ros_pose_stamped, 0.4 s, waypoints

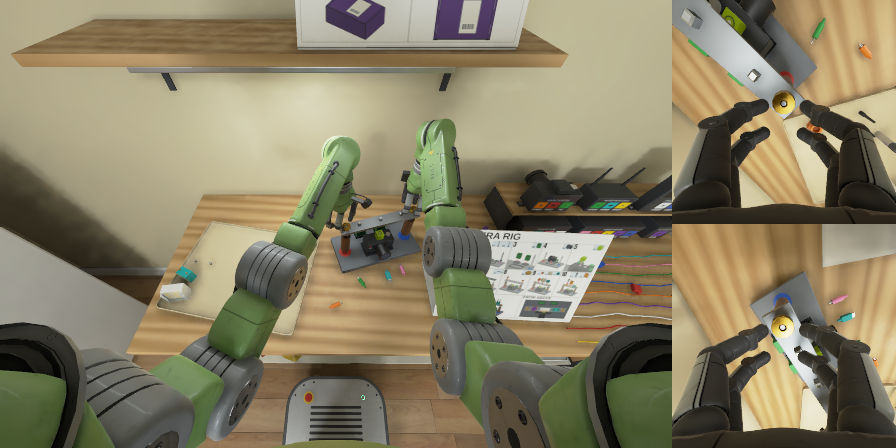R 639 -245 1032, -1 2 -100, -98 19 1, 33, tips 18 -24 146, 18 25 146, -18 24 146, -18 -25 147. L 574 -17 1030, 0 -3 -100, -86 51 -1, 34, tips 18 25 147, 18 -25 147, -18 -25 146, -18 24 146. Base. Head 0 52. Camera 110 -1 1615, 61 0 -79, 0 -100 0
right_pose: {position: {x: 0.6386, y: -0.2448, z: 1.0315}, orientation: {x: -0.638, y: 0.770, z: 0.009, w: 0.001}}
right_gripper: {position: 0.0335}
right_thumb: {thumb_x: 0.0183, thumb_y: -0.0244, thumb_z: 0.1465}
right_index: {index_x: 0.0184, index_y: 0.0251, index_z: 0.1464}
right_middle: {middle_x: -0.0184, middle_y: 0.0245, middle_z: 0.1465}
right_ring: {ring_x: -0.0184, ring_y: -0.0250, ring_z: 0.1470}
left_pose: {position: {x: 0.5735, y: -0.0170, z: 1.0300}, orientation: {x: 0.495, y: -0.869, z: 0.011, w: 0.006}}
left_gripper: {position: 0.0337}
left_thumb: {thumb_x: 0.0184, thumb_y: 0.0247, thumb_z: 0.1466}
left_index: {index_x: 0.0184, index_y: -0.0250, index_z: 0.1467}
left_middle: {middle_x: -0.0184, middle_y: -0.0246, middle_z: 0.1463}
left_ring: {ring_x: -0.0184, ring_y: 0.0240, ring_z: 0.1463}
base: {forward: 0.0000, left: 0.0000, turn_left: 0.000}
head: {pan: 0.001, tilt: 0.909}

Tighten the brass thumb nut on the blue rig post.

right_pose: {position: {x: 0.6296, y: -0.2473, z: 1.0289}, orientation: {x: -0.820, y: 0.559, z: 0.111, w: 0.064}}
right_gripper: {position: 0.0337}
right_thumb: {thumb_x: 0.0183, thumb_y: -0.0242, thumb_z: 0.1464}
right_index: {index_x: 0.0184, index_y: 0.0249, index_z: 0.1464}
right_middle: {middle_x: -0.0184, middle_y: 0.0238, middle_z: 0.1468}
right_ring: {ring_x: -0.0184, ring_y: -0.0249, ring_z: 0.1470}
left_pose: {position: {x: 0.5614, y: -0.0150, z: 1.0236}, orientation: {x: 0.760, y: -0.650, z: 0.012, w: 0.002}}
left_gripper: {position: 0.0350}
left_index: {index_x: 0.0184, index_y: -0.0254, index_z: 0.1461}
left_middle: {middle_x: -0.0184, middle_y: -0.0242, middle_z: 0.1458}
left_ring: {ring_x: -0.0184, ring_y: 0.0239, ring_z: 0.1461}
base: {forward: 0.0000, left: -0.0001, turn_left: 0.000}
